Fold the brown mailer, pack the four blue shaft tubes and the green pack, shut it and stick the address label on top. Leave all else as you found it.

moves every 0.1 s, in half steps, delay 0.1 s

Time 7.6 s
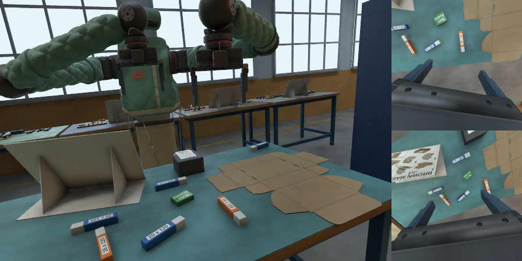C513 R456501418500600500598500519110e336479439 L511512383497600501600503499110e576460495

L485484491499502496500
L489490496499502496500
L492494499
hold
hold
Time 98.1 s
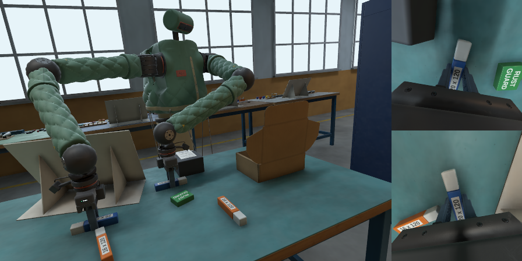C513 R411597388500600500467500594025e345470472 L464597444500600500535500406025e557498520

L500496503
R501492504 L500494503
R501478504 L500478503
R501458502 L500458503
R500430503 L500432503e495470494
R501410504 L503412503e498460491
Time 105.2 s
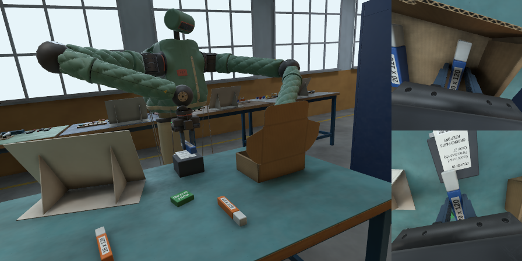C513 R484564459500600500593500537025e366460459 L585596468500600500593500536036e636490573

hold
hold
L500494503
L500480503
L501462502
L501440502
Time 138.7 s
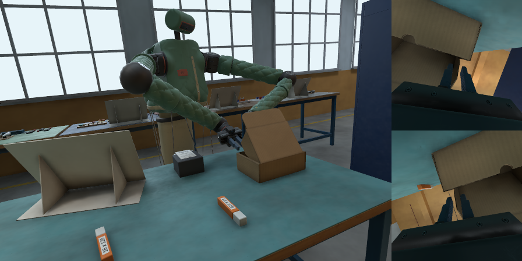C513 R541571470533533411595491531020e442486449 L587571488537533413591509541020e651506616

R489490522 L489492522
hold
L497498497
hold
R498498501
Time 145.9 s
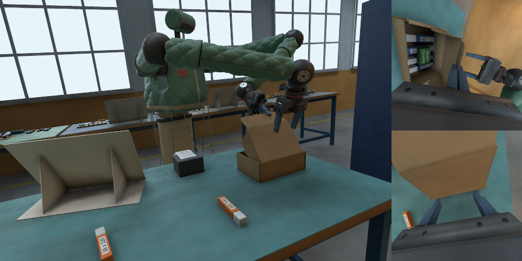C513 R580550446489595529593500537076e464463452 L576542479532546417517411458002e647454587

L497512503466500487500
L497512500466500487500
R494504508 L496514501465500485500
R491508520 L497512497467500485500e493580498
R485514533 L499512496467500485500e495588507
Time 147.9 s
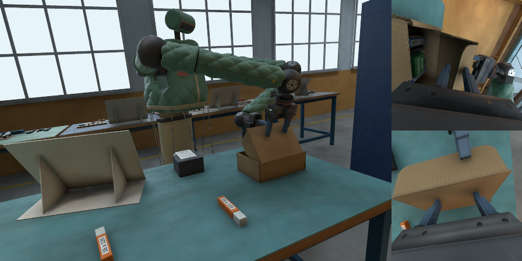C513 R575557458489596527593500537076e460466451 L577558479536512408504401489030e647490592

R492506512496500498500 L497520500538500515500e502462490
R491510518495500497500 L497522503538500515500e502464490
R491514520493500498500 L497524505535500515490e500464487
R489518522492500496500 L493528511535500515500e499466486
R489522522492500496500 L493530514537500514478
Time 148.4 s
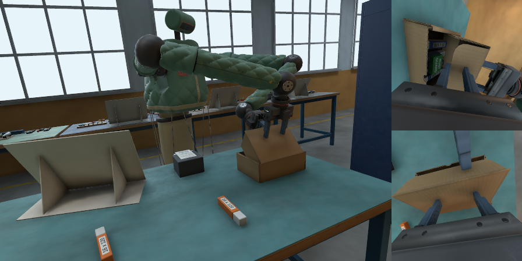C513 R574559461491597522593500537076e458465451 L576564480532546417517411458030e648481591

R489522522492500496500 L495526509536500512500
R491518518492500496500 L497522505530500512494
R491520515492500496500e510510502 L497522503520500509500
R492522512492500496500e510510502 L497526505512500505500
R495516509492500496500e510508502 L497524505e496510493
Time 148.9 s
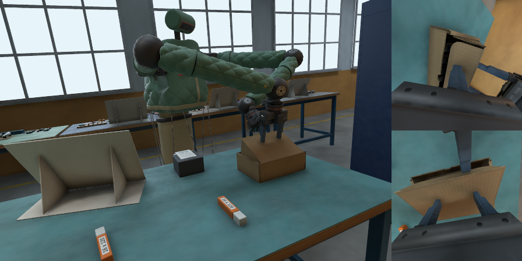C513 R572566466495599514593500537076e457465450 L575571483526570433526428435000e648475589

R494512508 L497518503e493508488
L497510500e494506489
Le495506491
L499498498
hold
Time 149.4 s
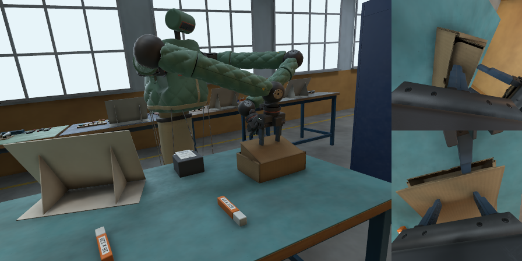C513 R572569467496599511593500537076e457465450 L575575483526571434526429434000e647475588

R498498501499500498500 L497496500
R497500503 L497490505
R497504505497502500500 L494480515502500499500
R496514508496502498500 L497460531506500501500
R495524509495500497500 L494450546508496504514
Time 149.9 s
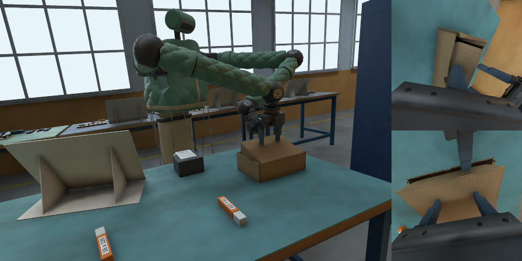C513 R572569467496599510593500536076e457464450 L574574485526571435526430434000e648475589

R495528509491500495500 L486454558508488509512
R495530509489500496500 L477466560506478511530e505492509
R495532509489500496500 L471472560507470512500
R494530508 L473476553506466513500
R492524509496500498500 L482484538507466515500
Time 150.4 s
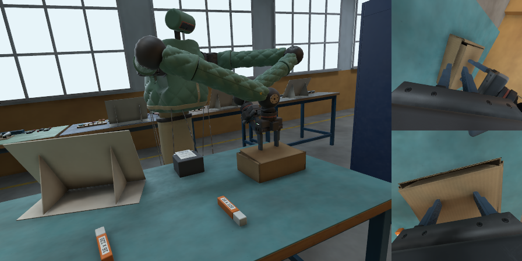C513 R571576469499600502593500536076e458466451 L571563499528577443541437434030e651470593

R492516512 L496488524506466513500
R493508514 L501488517506466513500e496510495
R491506518 L506488513506466513500e497508497
R492506519e510512502 L508488506506468516500e501508504
R493496516503500500500e507506502 L513492503506468516500e502508506
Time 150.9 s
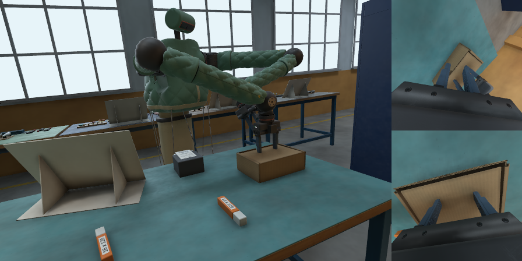C513 R570579471501600499593500536076e458467451 L570560505533584457567447448030e651473594

R493472514e500496500 L517490499506466516500
R486446499503500500497e486480496 L519492498507466515500
R467434478500500500500 L521492494507468515500
R442440464500500500492 L525492487506466516500
R425450456 L527494483504468515500
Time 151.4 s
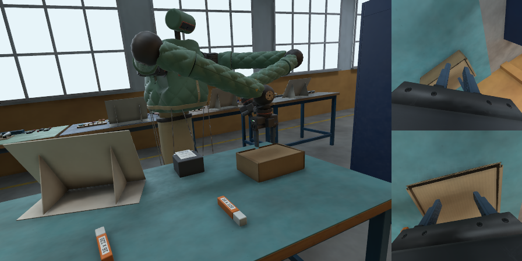C513 R567570471500600500593500536073e453461450 L575559505531591472587461469030e651474596

R413454447500500500495e419478489 L531496477506468516500
R409458445e416478492 L534496475507468518500e500510503
R411460454500500500492e415484494 L538496471507468518500
R404464462e409490497 L543496464506468516500
R397476476501500502487e408494501 L546504462507468518500
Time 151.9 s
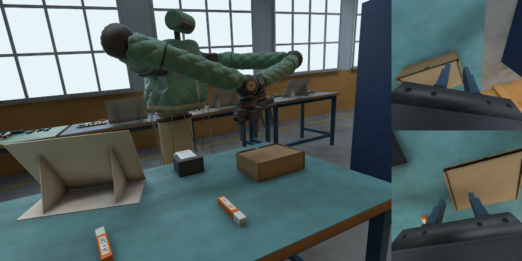C513 R546559458501600500593499536055e429453447 L584558499523596485597476495030e652475599

R394484491e409494505 L550498457505468519500
R392492501500500500488e407498509 L554502453505470519500
R393496508 L563502441506472516500
R407496509 L572504430506474516500
R451498507 L573506428506474516500e478518454
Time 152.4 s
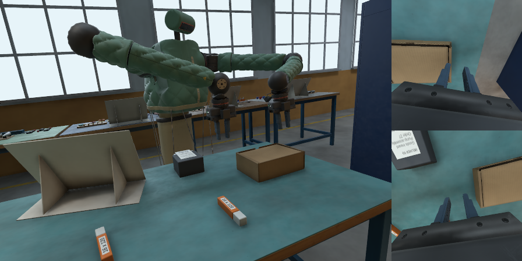C513 R518555456501600500593499536030e400451449 L598559486509600496597492522030e652479598

R484498503 L567506437504476515500
R503498503 L539502465
L513502494
L499496506499500498500
hold
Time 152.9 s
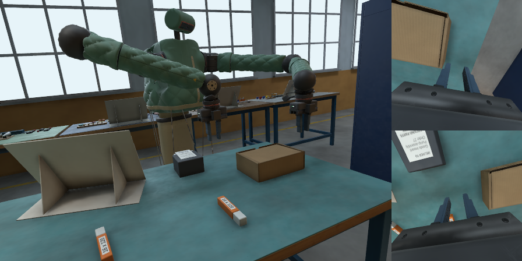C513 R512556456501600500593499536030e394451450 L611561473500600500593500536030e649481593

hold
hold
R501498502 L501496502
R503496503 L503496503
hold
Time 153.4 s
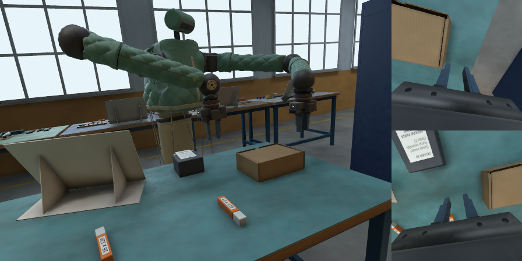C513 R511556456501600500593499536030e394451450 L611560473500600500593500536030e649481593

hold
hold
hold
B494499496
B481496484
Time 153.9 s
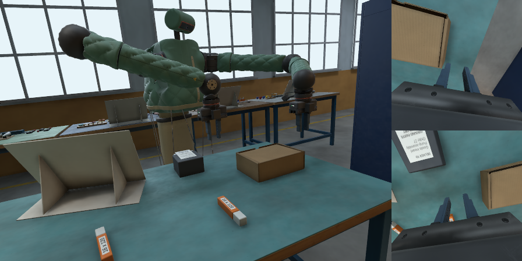C513 R511555456501600500593499536030e394450450 L611560474500600500593500536030e649481593

B466493470
L486486509 B455491459
B447491452
B448492452
B456491460
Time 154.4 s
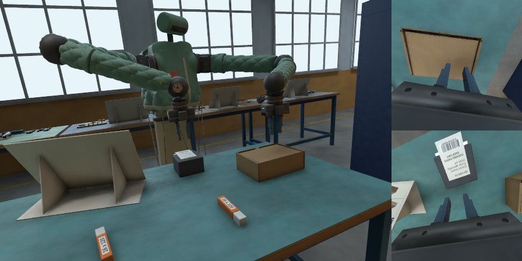C513 R474555468501600500597499524030e361450473 L574559472500600500597500524030e632480587

B471493474
B488496489
hold
hold
hold
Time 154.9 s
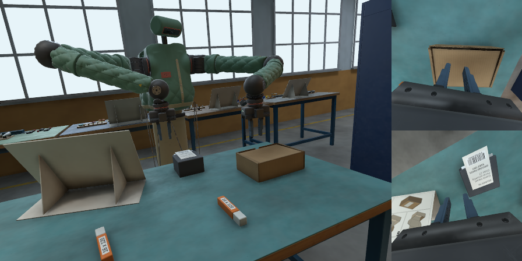C513 R459556474500600501598500518030e343451490 L559562472500600500598500518030e618482582

hold
hold
hold
hold
hold
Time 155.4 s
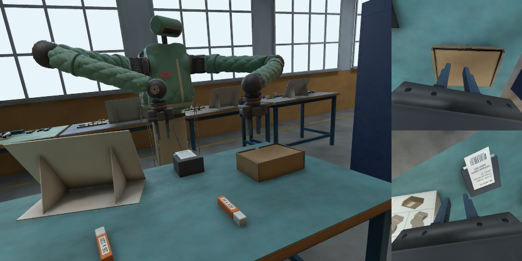C513 R456555475501600500598499518030e341450491 L557559473500600500598500518030e618481582

hold
R501498504498498501500 L507498502
R500496516493488504500 L539494507500496500500
R503496526485476507500 L577494509500492500500
R507496531480470511500 L599496510500488500500
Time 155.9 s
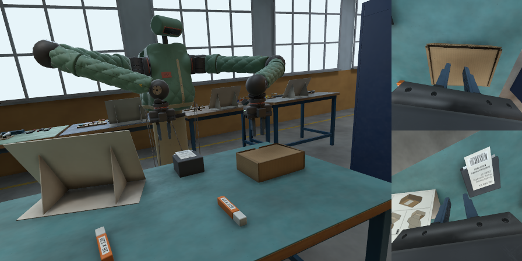C513 R458556475499600497597501524030e342450490 L564560472500600500598500520030e619481584

R508498529480468511500 L601498510500488500500e515500524
R507500528480470511500 L602500507500490500500e511496517
R507498528480470511500 L602498504500490500500
R507496528483470511500e545486486 L596498504500490500500
R506498529483468511500e545486486 L599496507499488498500
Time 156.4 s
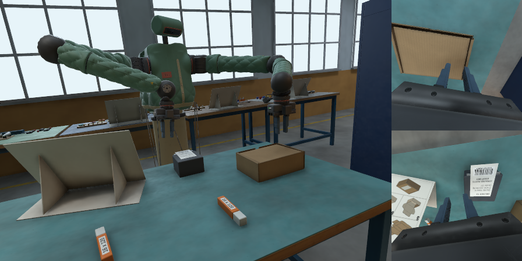C513 R460556483493597478586517548030e349447488 L590561474500600500596500529030e625480593

R504498527480468511500e544490487 L597498508499490498500
R506498529480468511500e544494487 L592498508500490500500
R506498529480470511500e534512488 L556498506500494500500
R507498528482470510500e522534489 L520496502
R506498529482470510500
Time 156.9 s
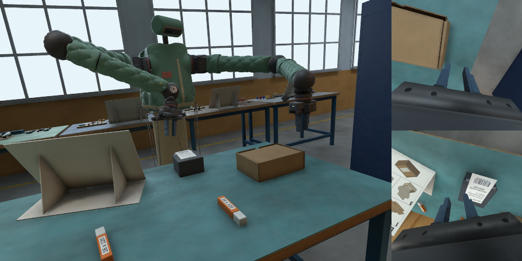C513 R462556490492591460567535566030e358444485 L611561475499600500593501537030e628479599

R504498527480468511500
R507496528480468511500e532516489
R510498531480468511500e522534489
R508498529482470510500e522534492
R507498528482470510500e523532494
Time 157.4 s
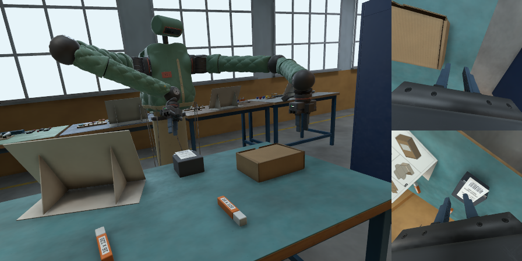C513 R464555497498583444542552574030e364449483 L611561475500600500593500537030e629479599

R508498529482470510500e518536493
R508498529480468511500e525526493
R507498528480470511500e523528494
R509498526482470510500e512532495
R507504525482470510500e515528496
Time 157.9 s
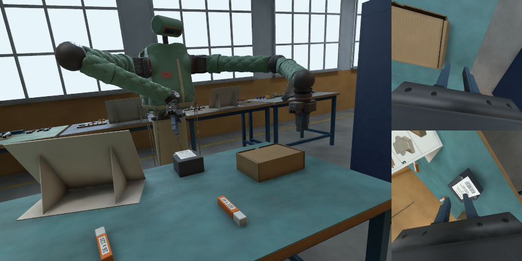C513 R467555504508572431516567572030e369456481 L611561475500600500593500537030e629479599

R508508522480468511500e510532497 Le489508480
R506520516480468511500e500546500 Le489508480
R505532512482468510500e490554503
R502540506482470510500e483556504
R501542504482470510500e482554507
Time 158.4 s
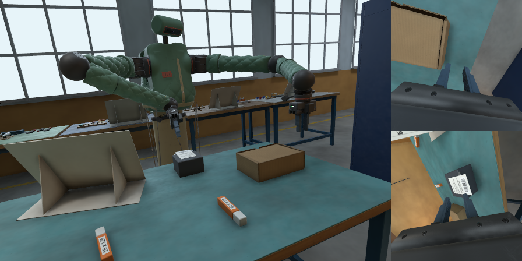C513 R470561508522562425489579561030e370467481 L611561475500600500593500537030e628479599

R500526503488482505500e483534504
R498506501496492501500 L498494501
R498498501
hold
hold
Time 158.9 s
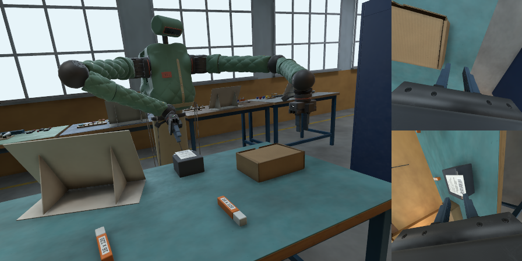C513 R470566508529557423480582554030e368474482 L611561475500600500593500537030e629479599

hold
R496498501 L494496499
R493498501 L492494499
R493498501 L492494499
hold
hold
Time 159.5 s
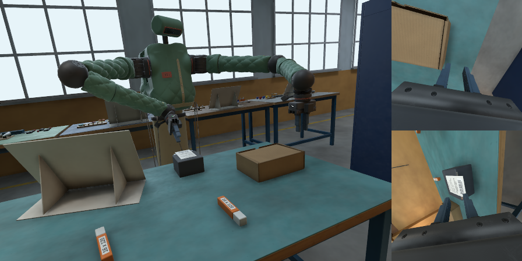C513 R469566508529557423480582554030e367474482 L610561475500600500593500537030e628480598

R499502498497500500496
R504520492485500494500e489552506
R506540485474502490500e481604518
R503550479470502488500e479616525
R505544475470500488496e486594524
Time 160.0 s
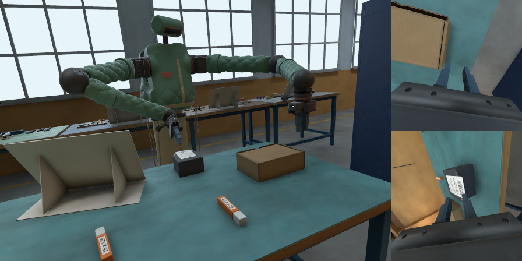C513 R470570506530549418483587546026e365485484 L610561475500600500593500537030e628480598

R508532475478500492500e481576524
R510518474488500495500e474552522
R510510471492500496500e470542520
R508506472493498498500e474534519
R503506482e483524514
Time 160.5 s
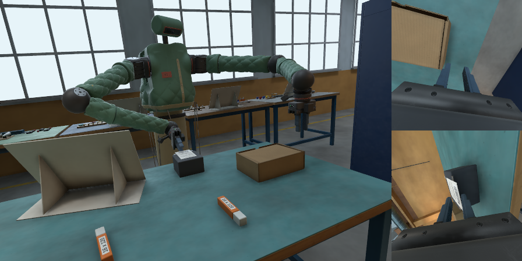C513 R473578499532533411489594531022e359503490 L610561474500600500593500537030e628479598

R499500496499500498500
R498498501499500498500
R498498501
hold
R497496503500500500478
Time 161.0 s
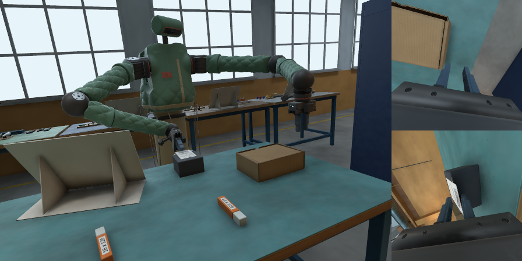C513 R474579496533531411489595529022e357507492 L610561475500600500593500537030e628480598

hold
hold
hold
R497504503
R497496505
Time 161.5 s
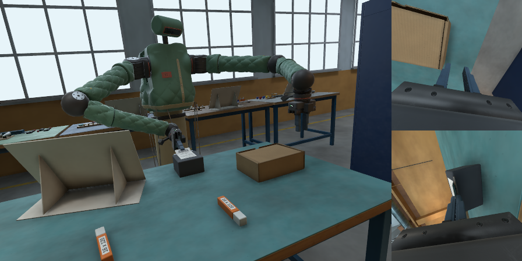C513 R474578496533530410490595528000e357506492 L610561475500600500593500537030e628480598

R495486509
R493474516
R492464519e496484495
R493460516e498480494
R493454514e496480495
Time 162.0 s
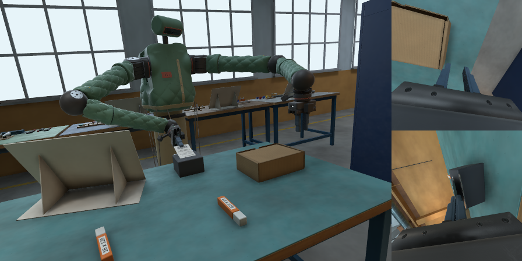C513 R473572499533531411489595529000e355505491 L610560475500600500593500537030e628480598

R493442511e491474495
R497434505e492468494
R498452504
hold
R498496501
